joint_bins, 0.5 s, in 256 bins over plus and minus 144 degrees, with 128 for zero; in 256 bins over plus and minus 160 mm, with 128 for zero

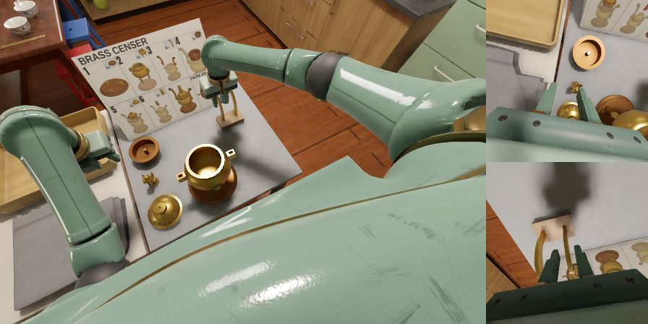R joints 63 22 -72 62 83 -89 64, 582 -184 117, 16 0 -99, -1 100 0, 28. L joints 22 -4 -5 109 56 -148 64, 468 193 186, 26 0 -97, 0 -100 0, 38. Torso joints 420. Base. Camera 95 -28 655, 39 -20 -90, -45 -89 0

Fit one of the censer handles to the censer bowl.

126 125 128 122 125 133 124 50 128 128 128 128 128 128 128 87 128 128 128 128
